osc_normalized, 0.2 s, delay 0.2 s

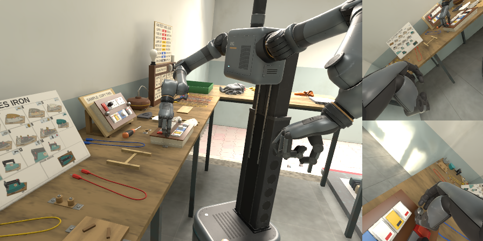R 471 -11 71, 1 -2 -100, 43 90 -1, 22, tips 17 27 123, 25 66 125, 6 65 124, -13 41 63. L 348 607 202, 0 0 -100, -77 64 0, 11, tips 17 -27 108, 26 -66 109, 6 -44 75, -13 -40 67. Base. Camera 817 999 463, -36 -88 -30, -93 36 6

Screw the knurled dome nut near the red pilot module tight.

[-0.003, 0.002, 0.003, 0.003, -0.008, 0.564, 0.53, 0.000, 0.000, 0.000, 0.000, 0.000, 0.000, 0.000, 0.000, 0.000, 0.000, 0.000, 0.000, 0.000, 0.000, 0.000, 0.000, 0.000, 0.000, 0.77, 0.000, 0.000, 0.000, 0.000, 0.000, 0.000, 0.000, 0.000, 0.000, 0.000, 0.000, 0.000, 0.000, 0.000, 0.000]
